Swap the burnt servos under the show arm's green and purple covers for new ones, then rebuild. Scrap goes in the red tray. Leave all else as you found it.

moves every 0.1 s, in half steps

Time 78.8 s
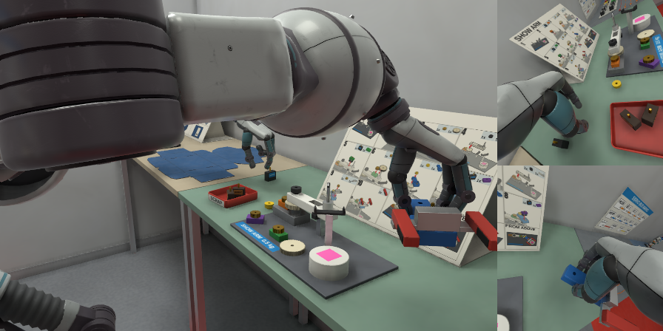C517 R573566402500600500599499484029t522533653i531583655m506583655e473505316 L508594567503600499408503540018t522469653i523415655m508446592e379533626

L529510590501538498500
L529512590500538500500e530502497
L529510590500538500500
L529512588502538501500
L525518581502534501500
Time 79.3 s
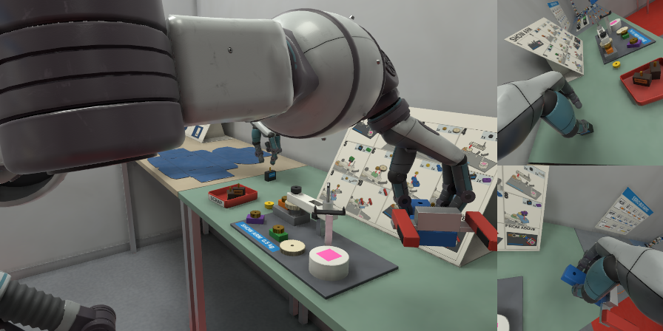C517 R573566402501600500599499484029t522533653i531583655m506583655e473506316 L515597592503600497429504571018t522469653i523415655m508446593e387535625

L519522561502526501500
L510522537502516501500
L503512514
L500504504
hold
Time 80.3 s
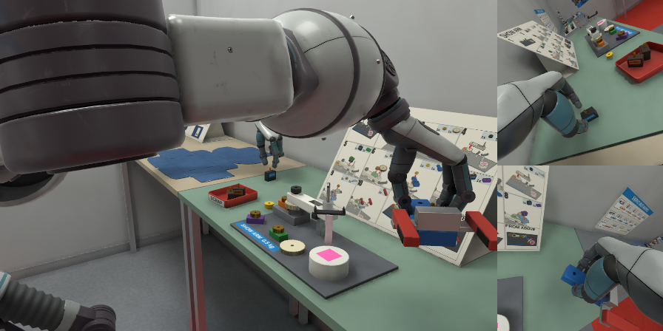C517 R573566402500600500599500484029t522533653i531583655m506583655e473506316 L518603599502600498439503579018t522469653i523415655m508446593e393537624

L499540478t500498500
L499540486t500495500i500504500
L499528495e503500499
L498514499t499496500i500504500e503498499
L500504500t500496500i501504500
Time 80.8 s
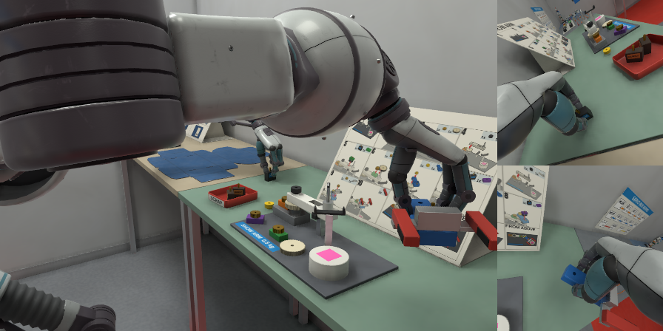C517 R573566402500600500599500484029t522533653i531583655m506583655e473505316 L518610596502600498439503579010t521463653i523420655m508446593e393539624

Lt500496500i501504500
Lt500496500i500504500
Lt500496500i500504500
Lt500498499i500501499
Lt501495498i501505498m500500498
Lt501491497i502509497m500501496
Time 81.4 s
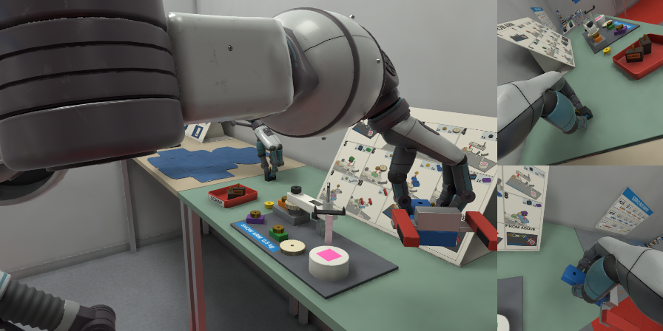C517 R573566402500600500599500484029t522533653i531583655m506583655e473505316 L518610596502600498439503579005t522460653i524423654m508445592e393539624

Rt505537486i498475491 Li501509498
Lm500500496
Lt501491498m500500496
L501496494500498500500t501492498i501507498m500500496
L506492483499494502500t501493498i501506498m500500496
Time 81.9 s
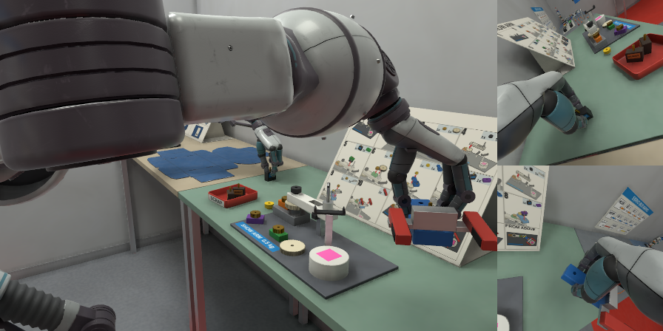C517 R573566402500600500599499484029t524533653i528583654m506582654e473505316 L518610596502600498438503579004t522459653i524424654m509446586e393539624

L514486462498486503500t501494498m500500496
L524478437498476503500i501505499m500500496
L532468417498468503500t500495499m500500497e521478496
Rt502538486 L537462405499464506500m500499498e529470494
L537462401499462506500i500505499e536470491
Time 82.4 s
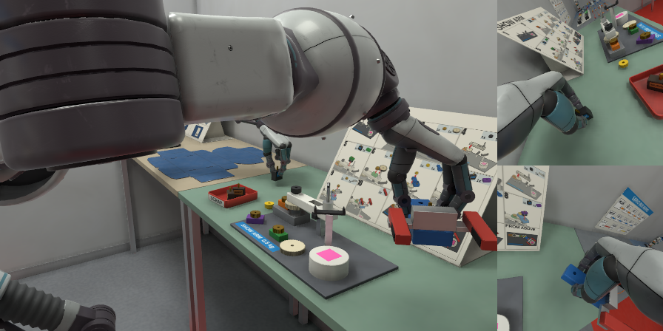C517 R573566402500600499599499484029t524533653i528583654m506582654e473505316 L524604580499600497423501564005t521460653i524423655m509446580e398535623

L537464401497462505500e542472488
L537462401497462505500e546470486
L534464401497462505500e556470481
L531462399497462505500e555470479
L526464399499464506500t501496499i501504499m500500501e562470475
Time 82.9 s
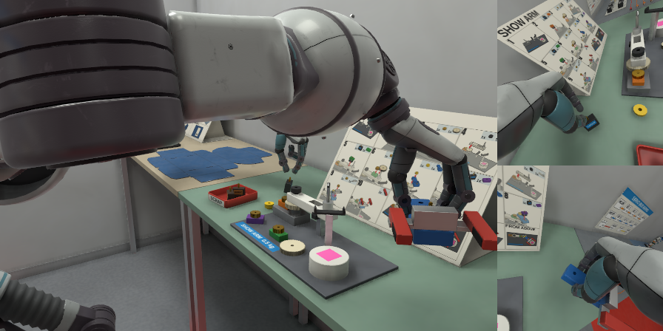C517 R573566402500600499599499484029t523533653i528583654m506582654e473505316 L533596557495600494407498538000t521456652i524427654m509445580e411528619

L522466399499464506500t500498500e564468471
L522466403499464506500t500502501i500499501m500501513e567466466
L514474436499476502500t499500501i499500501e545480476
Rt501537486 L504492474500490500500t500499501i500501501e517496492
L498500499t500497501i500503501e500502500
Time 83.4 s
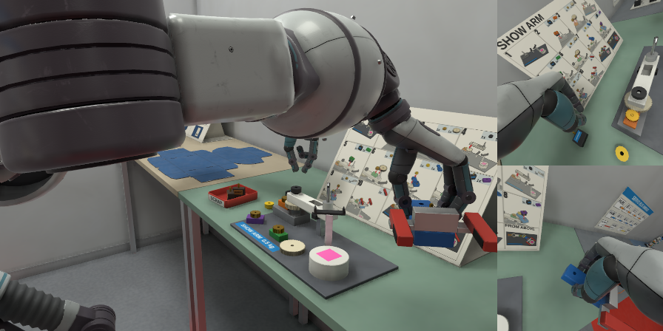C517 R573567402500600500599500484029t523533653i528583654m506582654e473505316 L538589536493599492401494512000t521455653i524428655m509446592e423522613

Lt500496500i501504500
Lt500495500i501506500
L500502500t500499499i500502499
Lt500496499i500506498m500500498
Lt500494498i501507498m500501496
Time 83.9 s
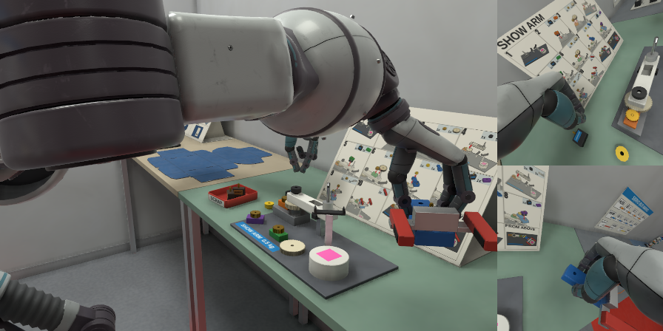C517 R573566402500600500599500484029t523533653i528583654m506582654e473505316 L538589536493599492401494512000t522451653i525433655m509446592e423522613

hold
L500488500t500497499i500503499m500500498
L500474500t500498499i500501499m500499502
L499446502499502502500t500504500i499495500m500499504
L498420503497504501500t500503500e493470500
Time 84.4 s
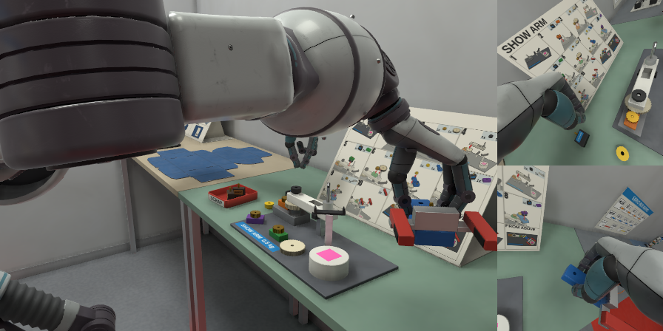C517 R573566402500600500599500484029t523533653i528583654m506582654e473505316 L538584536492599491401494512000t521451653i525433655m509446591e423521613

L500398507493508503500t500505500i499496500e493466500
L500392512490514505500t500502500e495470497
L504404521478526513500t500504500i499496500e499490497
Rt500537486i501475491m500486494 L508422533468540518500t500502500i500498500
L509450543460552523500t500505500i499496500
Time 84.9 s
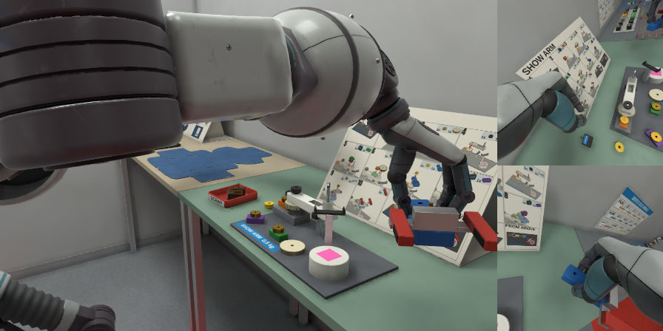C517 R573566402501600500599499484029t522533653i529583654m506583654e473505316 L538559540483596480405490531000t521457653i524427655m509446593e422516613

L508476545455558524500t500502500i500499500
L504512543453558523500t500504500i499496500
L502542539455556524500t501501500i500498500
L499576532461546521500t500504501i499495500e571570457
L500600523472534516500t500501500i500498500e556566462
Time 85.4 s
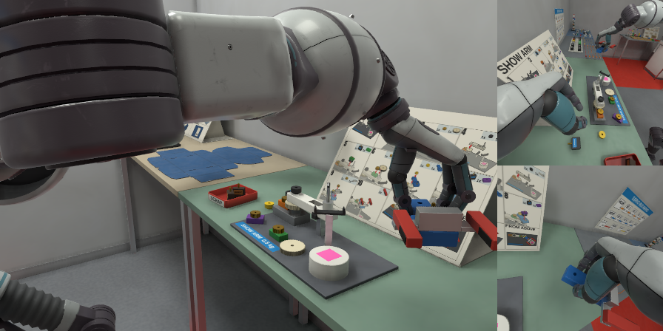C517 R573566402501600499599499484029t520533653i530582654m505583654e473505316 L537560549455581462430494571006t521461653i524423655m509446593e437532605

L500614516483524513500t500504500i499496500e540564466
L498618511489516510500t500507500i499494500e534560471
L499616506494512506500t500510500i499491500e525554475
L500614504496508502500t500511500i499490500e518554478
Rt503537486i500476492m501484493 L501608503496506502500t500511500i499489500e516548477
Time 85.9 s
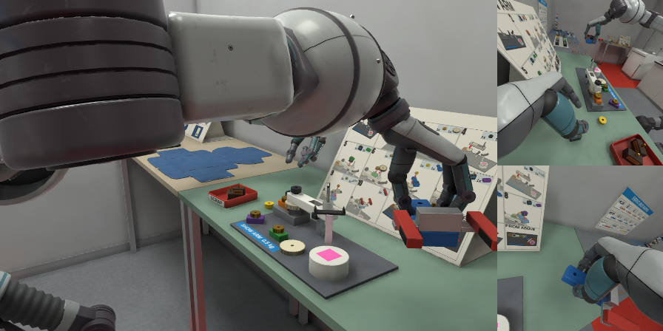C517 R573566402501600500599499484029t520533653i530582654m505583654e473505316 L537590552442572461443500582023t521472653i522412655m509446593e445547599

L499604502i499493500
L500584500
L500558500
L500530500
hold
